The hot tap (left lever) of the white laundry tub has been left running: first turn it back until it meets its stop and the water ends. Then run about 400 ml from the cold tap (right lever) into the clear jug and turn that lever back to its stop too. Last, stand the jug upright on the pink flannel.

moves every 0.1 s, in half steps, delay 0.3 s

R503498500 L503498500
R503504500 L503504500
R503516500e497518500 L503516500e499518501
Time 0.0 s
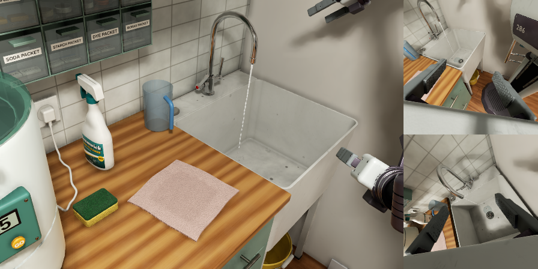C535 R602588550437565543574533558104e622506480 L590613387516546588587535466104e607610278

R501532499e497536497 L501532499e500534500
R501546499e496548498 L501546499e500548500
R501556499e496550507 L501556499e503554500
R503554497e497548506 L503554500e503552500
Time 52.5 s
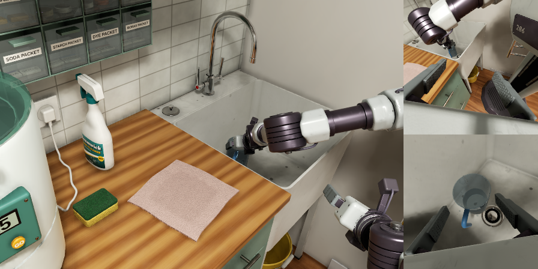C535 R555722543491571570599501512104e565633443 L590638387516546588587535466104e606635278

hold
hold
R500500503
hold
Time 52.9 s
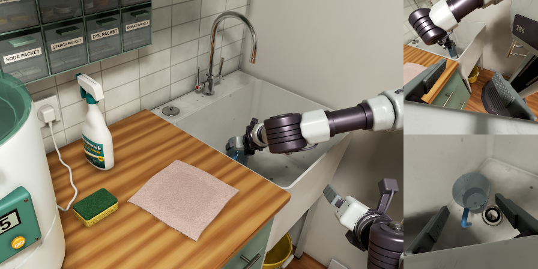C535 R555722543491572569599501512104e565633443 L590638387516546588587535466104e606635278

hold
R501498501
hold
hold
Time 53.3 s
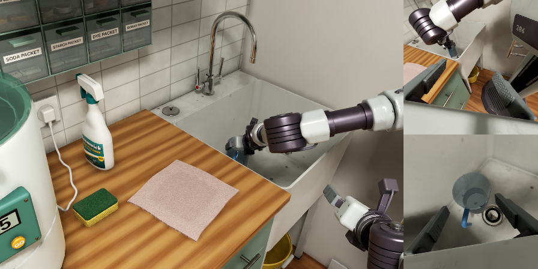C535 R555722544491572569599501512104e565633444 L590638387516546588587535466104e606635278

R504502502
R507506504500500497500
R510514513500498497500
R506522521
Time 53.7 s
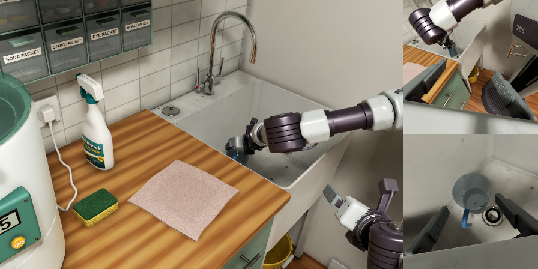C535 R555722544491572569599501512104e565633444 L590638387516546588587535466104e606635278

R502528528
R499532531
R499532531
R498532532
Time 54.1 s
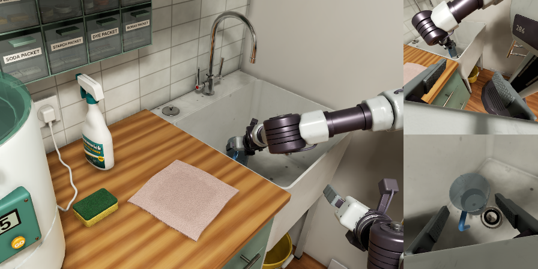C535 R556725546491572569599500513104e565635446 L590638387516546588587535466104e606635278

R496528528
R498524524
R499516517
R500510511
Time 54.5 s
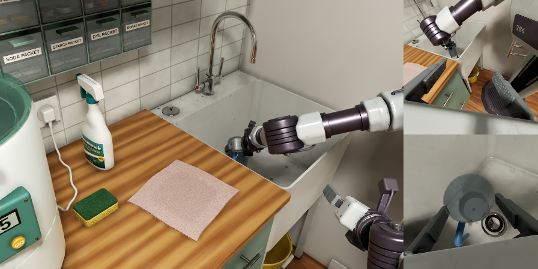C535 R556731552491572569599500513104e567641453 L590638387516546588587535466104e606635278

hold
hold
hold
hold
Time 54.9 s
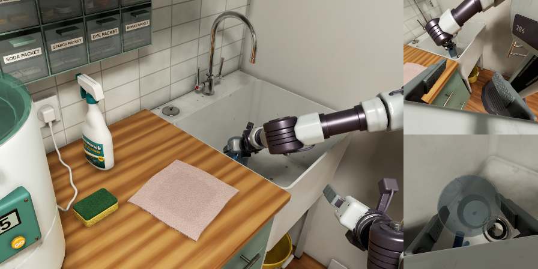C535 R555735556491572569599500513104e569644458 L590638387516546587587535466104e606635278

hold
R503498500500500500490
hold
hold
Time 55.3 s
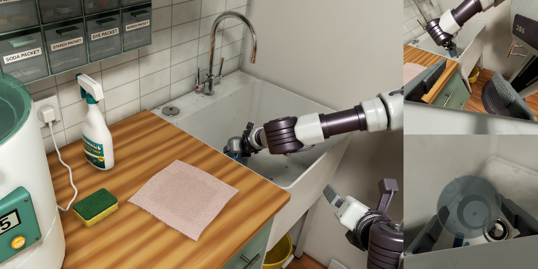C535 R555736556491572569599500513104e569645458 L590638387516546588587535466104e606635278

hold
hold
R500498500500500500496
hold
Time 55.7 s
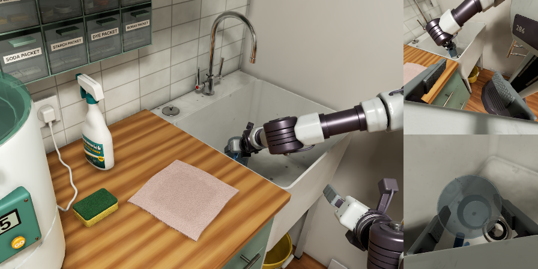C535 R555736556491572569599500513097e569645458 L590638387516546588587535466104e606635278

hold
R501492499
R501484499
R502470496500496500500
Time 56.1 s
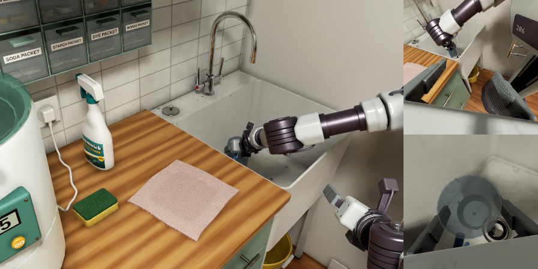C535 R555736556491572569599500513096e569645458 L590638387516546588587535466104e606635278

R502454487500494500500
R502438476500490500500
R501426466503486500500
R501416458503482500500
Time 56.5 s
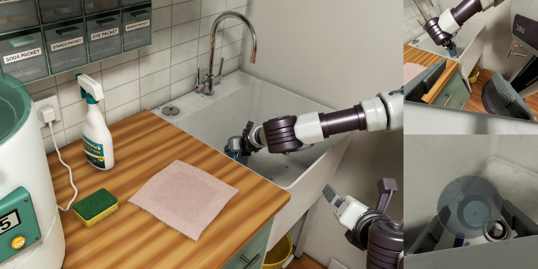C535 R555733556490572568599500515096e567641456 L590638387516546587587535466104e606635278

R499408449500478500500
R498400442500472500500
R496400435500468500500e493428443
R494402432501466499500e496422446
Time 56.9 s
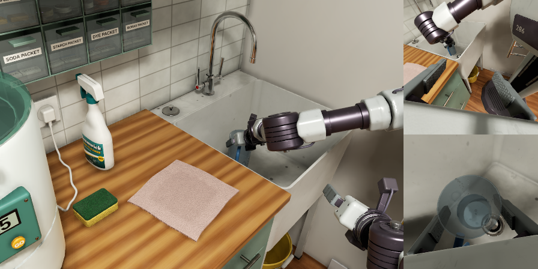C535 R555719549483572567597500525097e564631445 L590638387516546587587535466104e606635278

R488400432503464500500
R487400430500462500500
R485402432500460500500
R482404432500460500500
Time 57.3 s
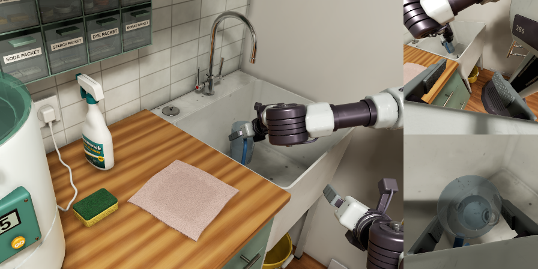C535 R554702538471572563590500543097e563621437 L590638387516546587587535466104e606635278

R479406431500460500500e512380510
R477408431499458501500e519372523
R477412431499458501500e527372529
R475416433499458501500
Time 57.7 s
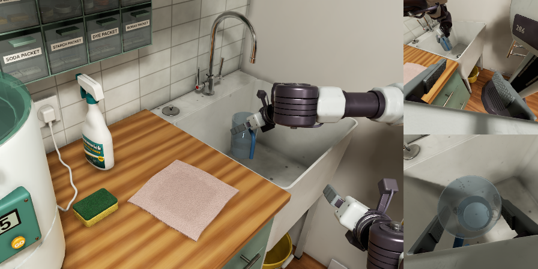C535 R551683524456572553576499565097e564602432 L590638387516546588587535466104e606635278

R472418433499458501500
R471422431500458500500
R470426430500458500500
R470430430500458500500
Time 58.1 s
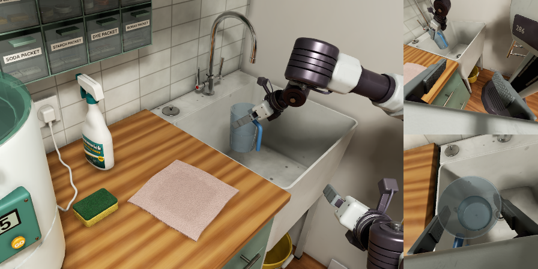C535 R545665509441572537553500585097e571572438 L590638387516546588587535466104e606635278

R468432431499458501500
R467436430499458501500e538450497
R465442428499458501500e534460493
R463448425501460501500e530470488
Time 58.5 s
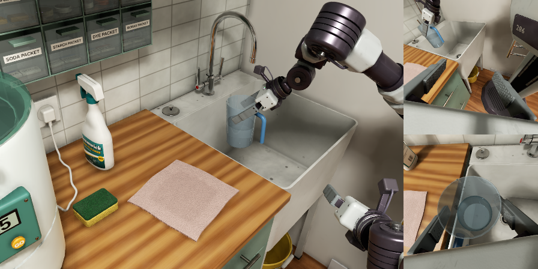C535 R539651496434573520528499596097e580558437 L590638387516546588587535466104e606635278

R461452424501460501500
R460456422499460501500
R461462421499458501500e516484502
R457470417499458501500e515484508
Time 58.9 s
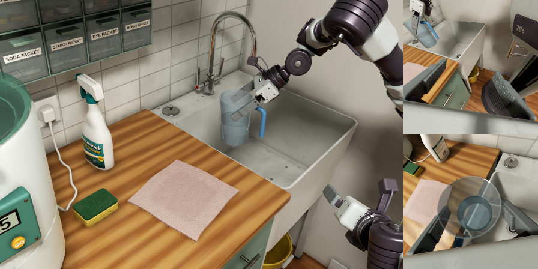C535 R532642484431573502503500600096e585552436 L590638387516546588587535466104e606635278

R456476415500460503500e506494503
R453484412500460503500e492508497
R452492408500460500500e482520495
R449502405500462500500e475528494
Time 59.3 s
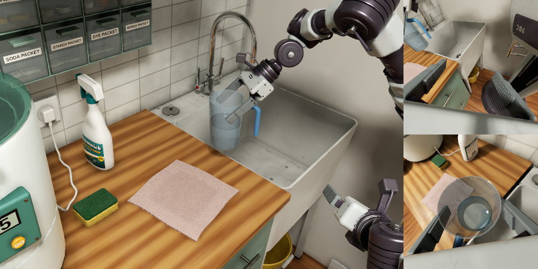C535 R523635468433573483475500597096e589548435 L590638387516546588587535466104e606635278

R449510405499464501500e472534493
R455520411500468503500e468540495
R457526419499472501500e468544498
R462530431499476501500e466544499
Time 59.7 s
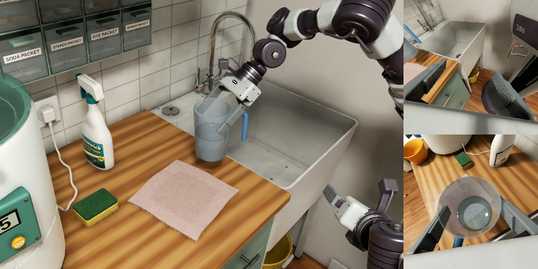C535 R513634450441573465450500586096e586551434 L590638387516546588587535466104e607635278

R471534445500482500500e467544500
R480534461500488500500e472544493
R488532473499492501500
R495524486
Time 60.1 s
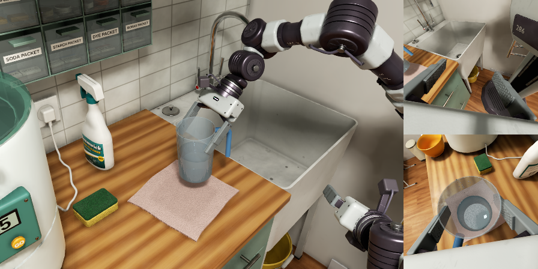C535 R503640433449572454433500574096e580559433 L590638387516546588587535466104e606635278

R499518496
R501512501500500500500
R503506503
hold
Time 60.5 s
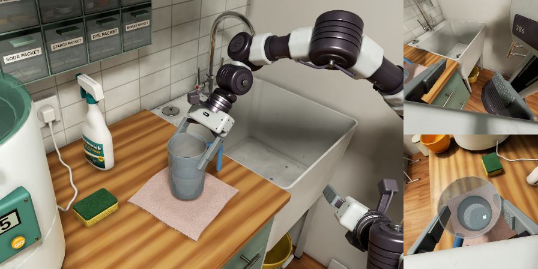C535 R499647426452572450428500570096e576565432 L590638387516546588587535466104e607635278

hold
hold
hold
R506496503
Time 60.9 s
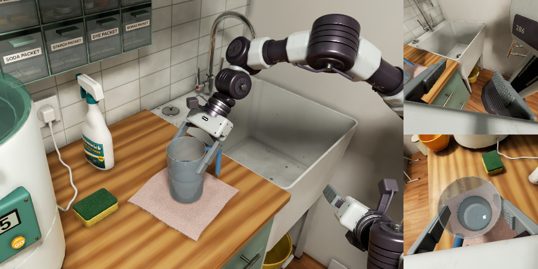C535 R499649426452572450428500569096e575567432 L590638387516546588587535466104e607635278

hold
hold
hold
hold
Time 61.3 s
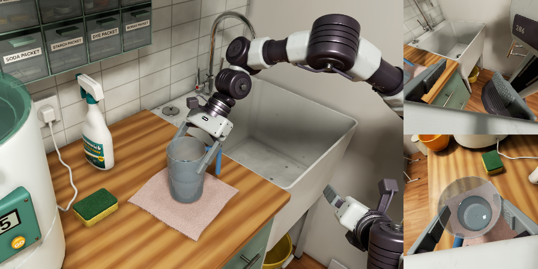C535 R499649426452572450428500570096e575567432 L590638387516546588587535466104e607635278

R503500503
R504506504
R506508503
R504508502
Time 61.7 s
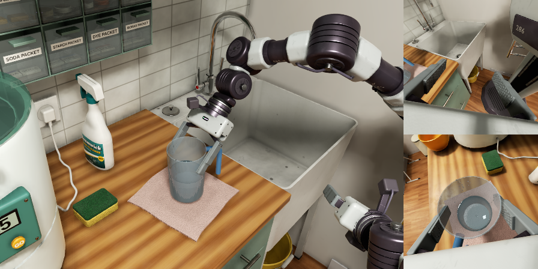C535 R499649426452572450428500570096e575567432 L590638387516546588587535466104e606635278

R503506500
R504508502
R503510503
R501496501
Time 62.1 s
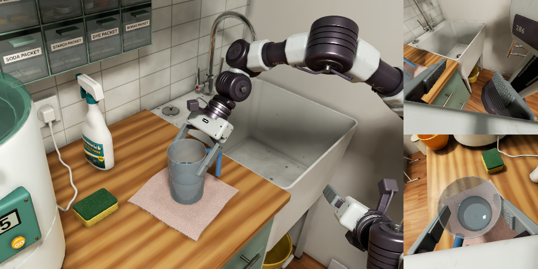C535 R499651426452572450428500570096e575568432 L590638387516546588587535466104e606635278

hold
hold
hold
hold
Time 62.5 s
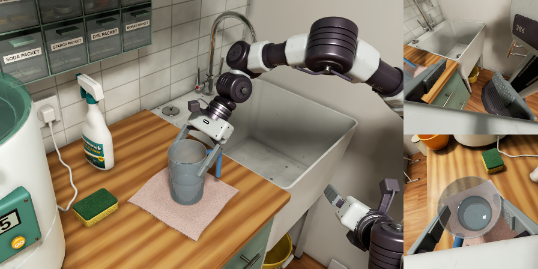C535 R500652427452572450428500570096e574569432 L590638387516546588587536466104e607635278

hold
R503500500500500500510
hold
hold
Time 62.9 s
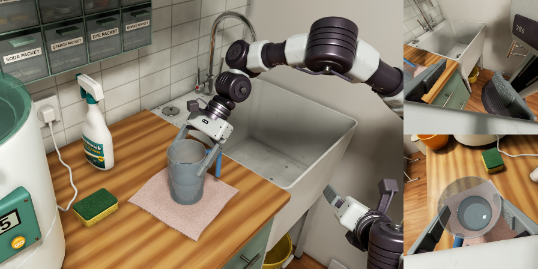C535 R499651426452572450428500570096e575568432 L590638387516546588587535466104e606635278

hold
hold
hold
R504496504
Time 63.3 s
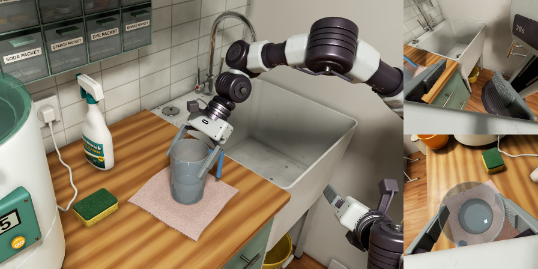C535 R499652426452572450428500570104e575568431 L590638387516546588587535466104e606635278

R507492507
R512484513
R521470522
R529456531
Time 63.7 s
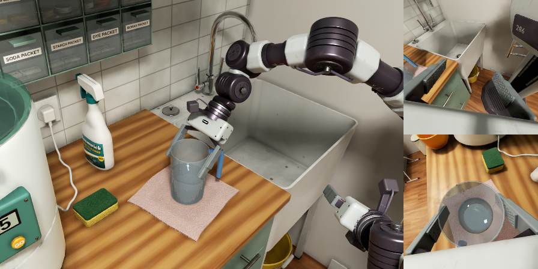C535 R500652426452572450428500570104e575568431 L590638387516546588587535466104e606635278

R540442542e522454529
R548432551e531438542
R551424554e541430549
R551424554500498500500e545434551
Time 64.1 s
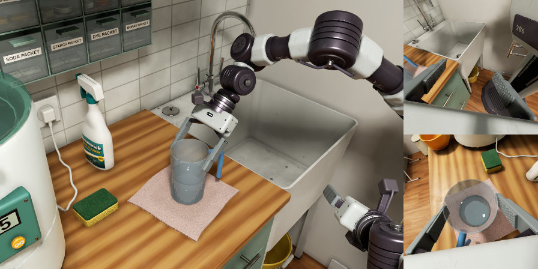C535 R503646430452572450428500570104e577564433 L590638387516546588587535466104e606635278

R541440544e537452542
R527460529
R514480515
hold
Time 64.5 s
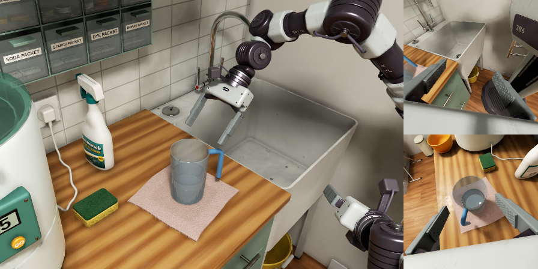C535 R512632439452572450428500570104e585551441 L590638387516546588587535466104e607635278

hold
hold
hold
hold
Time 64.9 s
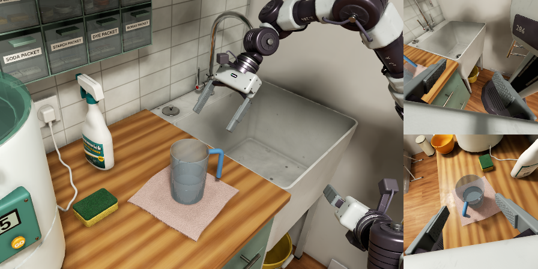C535 R516627443452572450428500569104e588547444 L590638387516546588587535466104e606635278

hold
hold
hold
hold
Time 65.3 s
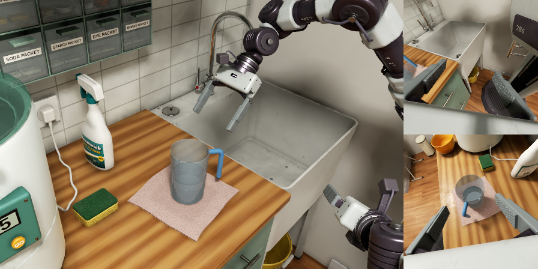C535 R516627443452572450428500569104e588547444 L590638387516546588587535466104e606635278

hold
hold
hold
hold
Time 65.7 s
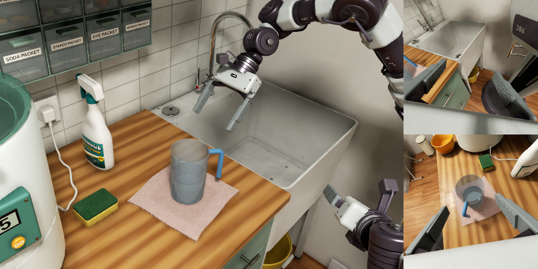C535 R516627443452572450428500569104e588547444 L590638387516546588587535466104e606635278

hold
hold
hold
hold
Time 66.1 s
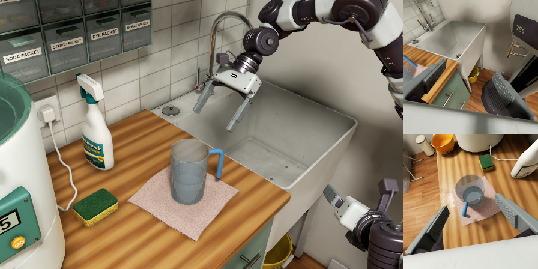C535 R516627443452572450428500569104e588547444 L590638387516546588587535466104e606635278

hold
hold
hold
hold
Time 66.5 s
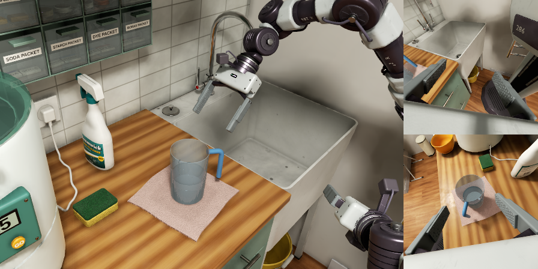C535 R516627443452572450428500569104e588547444 L590638387516546588587535466104e606635278

done
